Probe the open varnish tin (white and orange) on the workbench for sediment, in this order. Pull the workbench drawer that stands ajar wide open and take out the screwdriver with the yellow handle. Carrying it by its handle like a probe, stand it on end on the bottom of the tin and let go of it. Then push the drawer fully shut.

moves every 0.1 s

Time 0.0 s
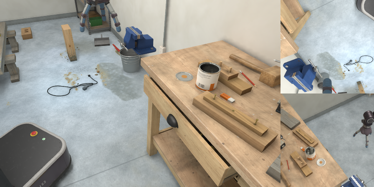C538 R459579465500600500413500548142t500418647i571541647m429541647e434517465

hold
R500500499500501500500t500506500i495497500m505497500
R500500498500504499500t500512500i490494500m510494500
R500500494500509498500t500511500i490494500m510494500
R500500491500515497500t500509499i491495499m509495499
R499500486501521496500t500506500i491495500m509495500
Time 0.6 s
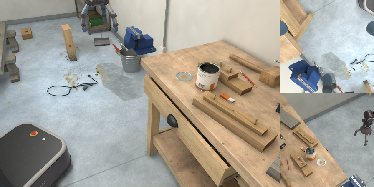C538 R459579463502600500418502557120t500431647i559534647m441534647e433517463

R499499483501527495500t500505500i490495500m510495500
R500499479502533493500t500506500i490494500m510494500
R500499476502537492500t500507500i490494500m510494500
R501498474503540492500t500508500i490494500m510494500
R501498474504540492500t500508500i490494500m510494500
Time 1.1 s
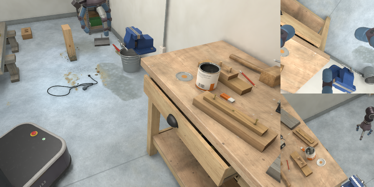C538 R459578454512599499456506590091t500442647i544525647m456525647e427517456

R502497474505541491500t500508500i490494500m510494500
R502497474506540491500t500508500i496497500m504497500
R502496473507540491500t500508500i495497500m505497500
R503496473507540491500t500511500
R504496474507539491500t500502500i496498499m504498499
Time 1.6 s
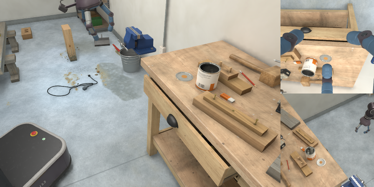C538 R461577442525597497517498598067t500455647i534520647m466520647e421517447

R505496476508536492500t500510498i485491496m515491496
R504496478507531492500t500504500i499500500m501500500
R504496482506525493500t500507499i495497499m505497499
R503497486504519495500t500500501i507504502m493504502
R503498491503513497500i505503501m495503501
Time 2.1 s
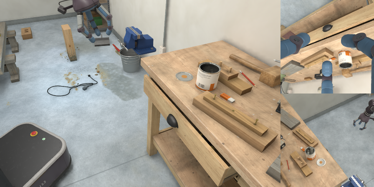C538 R463575432533594494558485580052t500463646i528516646m472516646e418517441

R502499495502508498500
hold
hold
hold
hold
R500502500
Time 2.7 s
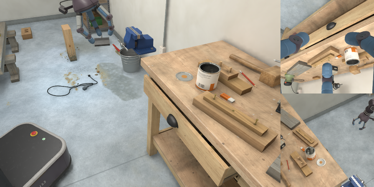C538 R463575431534594493563482575060t500462647i533519647m467519647e417517440

R500507500e500507499
R500512500e500512499
R500518500e500518499
R500523500e501522499
R500528500e502526499
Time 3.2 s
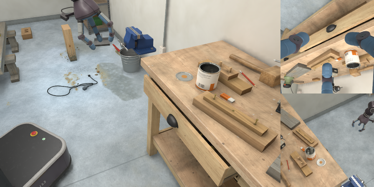C538 R463580431534594493563482575060t500462647i533519647m467519647e417523440

R500533500e504527499
R500534500e504527499
R500534500e503527499
R500532500e501527499
R500532500e500527500
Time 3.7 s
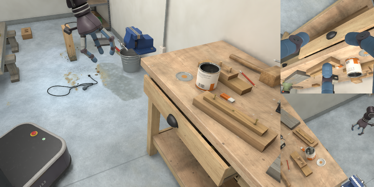C538 R463595431533594493564483575060t500462647i533519647m467519647e418535440

R500533500e501527500
R500533500e501527500
R500533500e501527500
R500533500e501527500
R500532500e501527500
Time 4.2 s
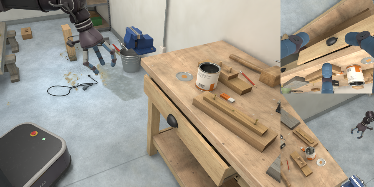C538 R463606431533594493564483575060t500462647i533519647m467519647e418548440

R500532500e500527500
R500532500e500527500
R500533500e501527500
R500532500e501527500
R500532500e501527500
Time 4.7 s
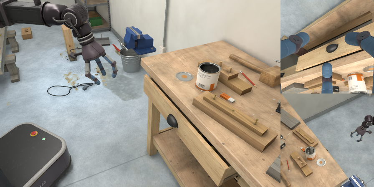C538 R463620431533594493564483575060t500462647i533519647m467519647e418560440

R500533501e501527500
R500533501e501527500
R500532500e501527500
R500531500e500527499
R500529500e499527500
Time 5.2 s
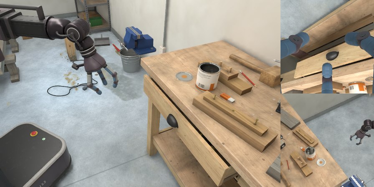C538 R463632431533594493564483575060t500462647i533519647m467519647e418573440

R500526500e497527500
R500520500e498521500
R500512500e499513500
R500505500
hold
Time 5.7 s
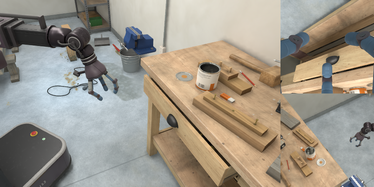C538 R463639431535594493563482575060t500462647i533519647m467519647e417581440

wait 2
R500501500
R500503500
R500507500e500507500
R500512500e500512500
R500516500e500516500
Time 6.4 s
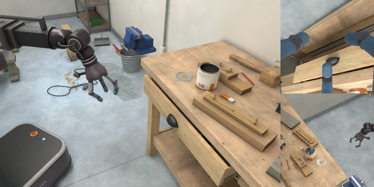C538 R463640431534594493563482575060t500462647i533519647m467519647e417583440

R500520500e500520500
R500524500e501523500
R500528500e502526499
R500532500e503527499
R500534500e504527499
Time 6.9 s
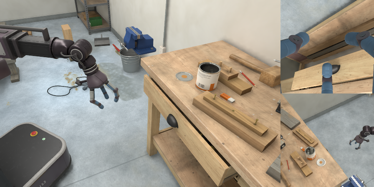C538 R463651431534594493563483575060t500462647i533519647m467519647e418594440

R500533500e503527499
R500533500e502527500
R500532500e500527500
R500533500e501527500
R500532500e501527500
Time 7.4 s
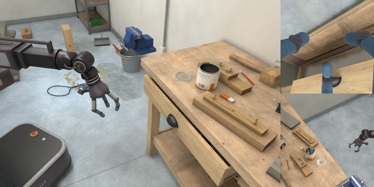C538 R463664431533594493564483575060t500462647i533519647m467519647e418606440

R500532501e501527500
R500532501e500527500
R500532500e501527500
R500533500e501527499
R500533500e501527499
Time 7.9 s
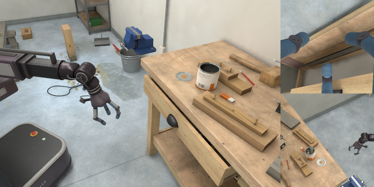C538 R463677431533594493564483575060t500462647i533519647m467519647e418619440

R500533500e501527499
R500532500e500527500
R500532500e500527500
R500532500e500527500
R500532500e501527499
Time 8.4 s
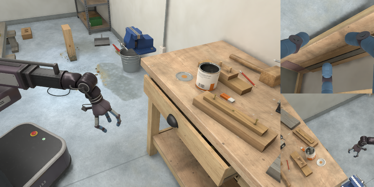C538 R463689431533594493564483575060t500462647i533519647m467519647e418631440

R500532500e501527499
R500532500e501527499
R500532500e501527500
R500533500e501527500
R500532500e501527500
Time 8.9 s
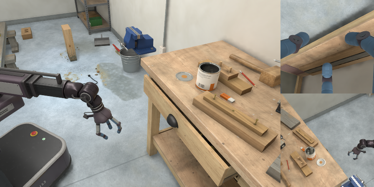C538 R463702431533594493564483575060t500462647i533519647m467519647e418644440

R500532500e501527500
R500532500e500527500
R500532500e501527500
R500532500e501527500
R500532500e501527500
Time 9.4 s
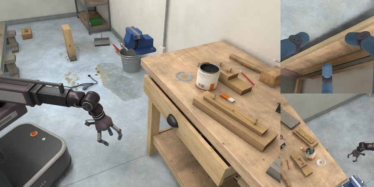C538 R463713431533594493564483575060t500462647i533519647m467519647e418656440

R500532500e501527500
R500531500e500527500
R500529500e499527500
R500525500e497526500
R500520500e498521500
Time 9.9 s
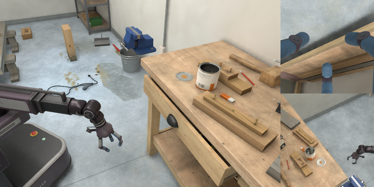C538 R463726431534594493563483575060t500462647i533519647m467519647e418669440

R500514500e499515500
R500509500e500509500
hold
hold
hold
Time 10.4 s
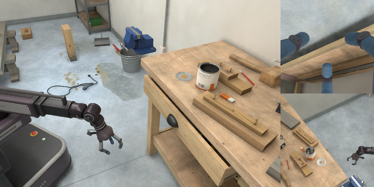C538 R463731431535594493563482575060t500462647i533519647m467519647e417673440

R504498500502500498500
R509496499505500495500
R519492497509500490500
R528486494514501485500
R537478492519501479500
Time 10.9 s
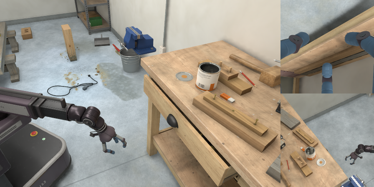C538 R471727430547588504560465572060t500462647i533519647m467519647e418673435

R543469490522502476500
R547462489524502475500
R547457488524502475500
R546452487524502476500
R544449486524502476500
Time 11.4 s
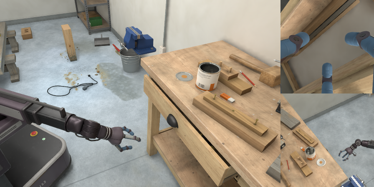C538 R492709426576558529540423549060t500462647i533519647m467519647e422673418

R543447486524502477500
R542446486523502478500
R541445486523501479500
R541444485523501479500
R538446486521501480500
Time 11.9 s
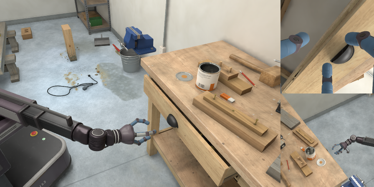C538 R511684419589518541512402517060t500462647i533519647m467519647e432673405

R535450488519500482500
R532460493516500486500
R531469497512500489500
R528481504507500493500
R524490508
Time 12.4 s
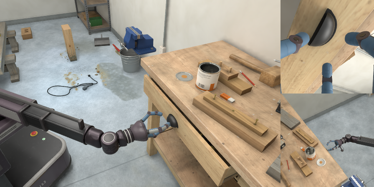C538 R525669417591494542494400498060t500462647i533519647m467519647e445673401

R520496509
R515498508
R511499505501500500500
R507500504
hold
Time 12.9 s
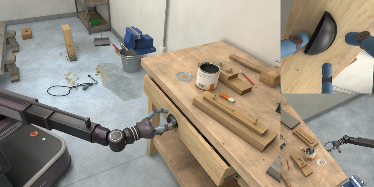C538 R531669419591493542493400497060t500462647i533519647m467519647e452673403

hold
hold
R501500502t500503500i498499500m502499500
R501501503t500506500i496498500m504498500
R502501504499500501500m504498500
R501501504t500504500i496498500m504498500
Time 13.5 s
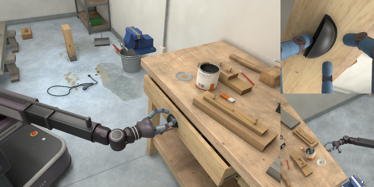C538 R532669421591493542494400497051t500467647i529517647m471517647e453673404

R501501503t500505498i494496498m506496498
Rt500501500i498499500m502499500
Rt500504499i496498499m504498499
Rt500499501i501501501m499501501
hold
Rt500501501i499499501m501499501
Rt500505500i496498500m504498500
Ri496497500m504497500
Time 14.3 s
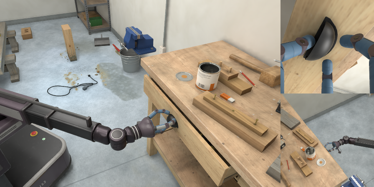C538 R532669421591494542494400498041t500472647i525514647m475514647e453673405

Rt500506500i496497500m504497500
Rt500505500i496497500m504497500
Rt500500499i495497500m505497500
Rt500499499i495497499m505497499
Ri494496499m506496499
Ri494496499m506496499
hold
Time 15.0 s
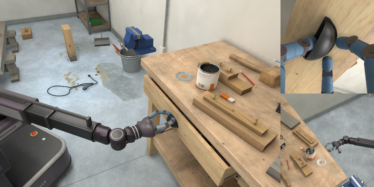C538 R532669421591494542494400498032t500474647i520512648m480512648e453673405

Ri494496499m506496499
Ri493496499m507496499
Ri493495499m507495499
Ri493495498m507495498
Ri492494498m508494498
Ri492494498m508494498
Ri492494498m508494498
Ri491493498m509494498
Ri491493497m510493497
Ri490493497m510493497
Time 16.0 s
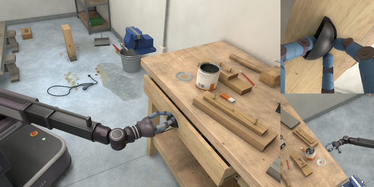C538 R532669421591494542494400497025t500474647i515510650m486510650e453673405

Ri489492497m511492497
hold
Rt500505499i488491493m512491493
Rt500514495i477485484m523485484
Rt500522490i468479474m532479474
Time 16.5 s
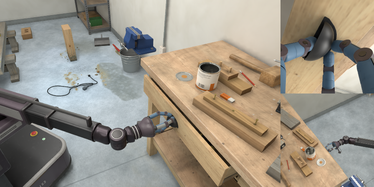C538 R532669421591494542494400497017t500476646i509509648m491509648e453673405

Rt500523488i468479473m532479473
Ri471479476m529479476
R497501499t500520490i473480477m527480477
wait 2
R493501497
R488501494
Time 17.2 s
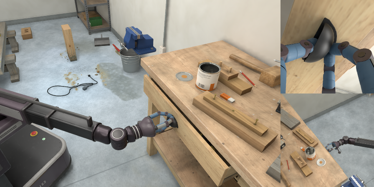C538 R532669422591493542494400497011t500479645i506508646m494508646e453673405

R479501490
R470501486
R460501481
R451501477
R445501474
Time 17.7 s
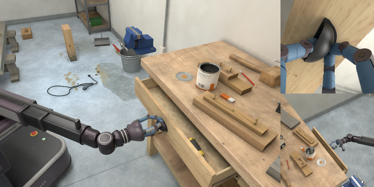C538 R518669415591493542494400497011t500479645i506508646m494508646e442673401

R442501473
R441501472
R441501472
R442501473
R442501473
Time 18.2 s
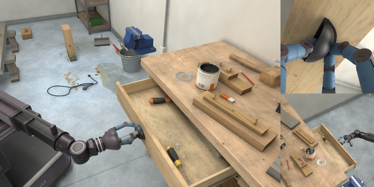C538 R494669404591493542494400497011t500478645i506508646m494508646e419673392

R443501473
R444501474
R451501478
R460501482
R471501487
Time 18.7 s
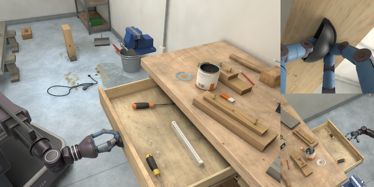C538 R474669394591493542494400497011t500479645i506507646m494507646e400673385

R479501491
R486501494
R490501496
hold
hold
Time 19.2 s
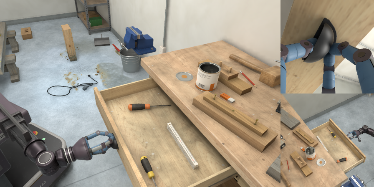C538 R470669392591493542494400497011t500479645i506507646m494507646e395673383

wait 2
R495501499t500517492i478483482m523483481
R494501498t500504498i496494494m504494494
R493501498t500489501i519507500m482507500
R493501498t500484502i526511501m474511501
Rt500484502i528512501m472511501
R496500498t500492501i523509500m477509500
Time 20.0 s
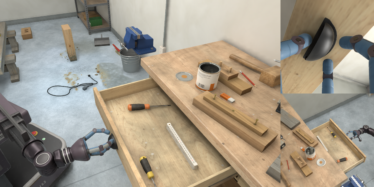C538 R468669392591494542494400498052t500464647i528517646m472517647e393673383

R496499498t500498500i508503500m493503500
R492500496i499499500m501500500
R484504492499500502500t500501500
R478511487498500505500m503499500
R480526485495500512500
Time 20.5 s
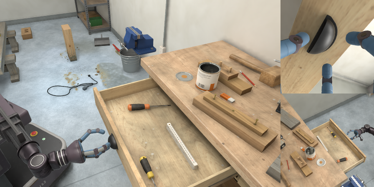C538 R462671389591496542497400499062t500462647i534519646m466520646e389673381

R488540486492500518500
R496550487489500523500
R500553487489500524500
R501548488490500522500
R500539490491500518500
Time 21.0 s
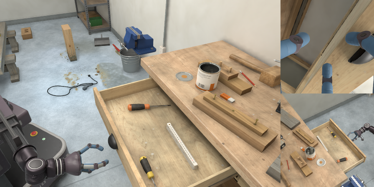C538 R460691383587530540527405512061t500462647i534519646m466519646e389673376

R500528493494500513500
R500518496496500509500
R500510498
hold
hold
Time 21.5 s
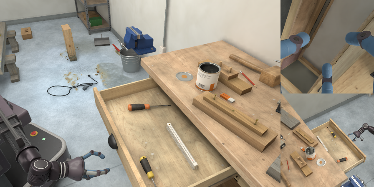C538 R459700381582544538540410518061t500462647i534519646m467519646e391673375

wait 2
R500498500
R500494500e500494500
R500488500e500488500
R500483500e500482500
R500478500e500479500
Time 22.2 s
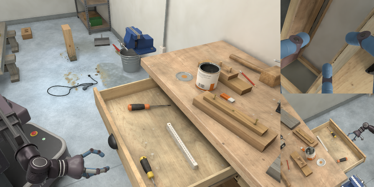C538 R459695381582543538539410518061t500462647i534519646m467519646e391670375

R500474500e500476500
R500469500e499473499
R500467500e499473499
R500468500e499473500
R500470500e500473500
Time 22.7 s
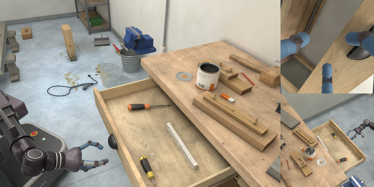C538 R459684381582542538538409517061t500462647i534519646m467519646e391658375

R500470500499500502500e500473500
R500471500e500473500
R500471500e500473500
R500471500e500473500
R500470501e500473500
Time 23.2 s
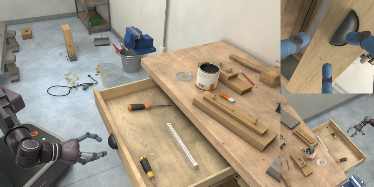C538 R459670381582542538539409518061t500462647i534519646m467519646e391645375

R500470501e500473500
R500470500e500473500
R500470500e500473499
R500470500e500473499
R500469500e499473500
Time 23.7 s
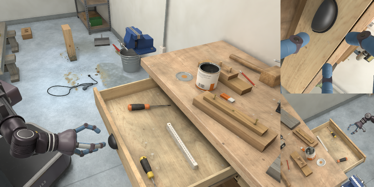C538 R459659381582542538538409518061t500462647i534519646m467519646e391633375

R500469500e500473499
R500470500e500473500
R500470500e500473500
R500470500e500473500
R500471500e500473500
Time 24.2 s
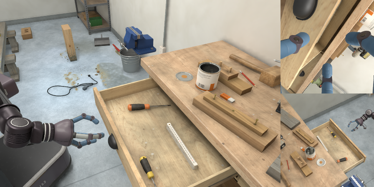C538 R459645381582542538538409517061t500462647i534519646m467519646e391620375

R500471500e500473500
R500470500e500473500
R500470500e500473500
R500472500e500473500
R500476500e501473500
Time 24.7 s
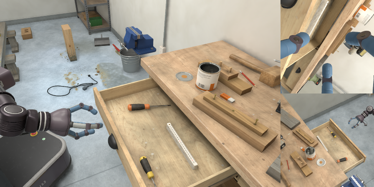C538 R459633381582543538539410518061t500462647i534519646m467519646e391608375

R500480500e501478500
R500486500e501485500
R500493500e500493500
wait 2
R501500500
R504501501
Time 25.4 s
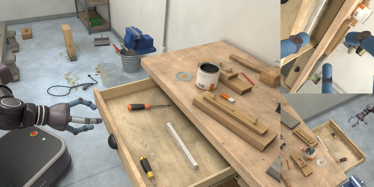C538 R459628381582544538540410518061t500462647i534519646m467519646e391601375

R509503502499500502500
R519507503498499504500
R529512504498499506500
R542516506497499509500
R552520507496500511500
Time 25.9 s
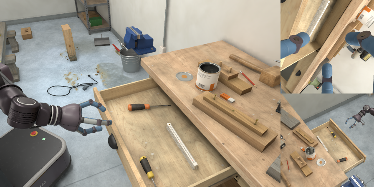C538 R469632382578550537546413521061t500462647i534519646m467519646e402601376

R561524508495500514500
R566528508494499516500
R567532506492499520500
R565536503490499523500
R555540498487499528500
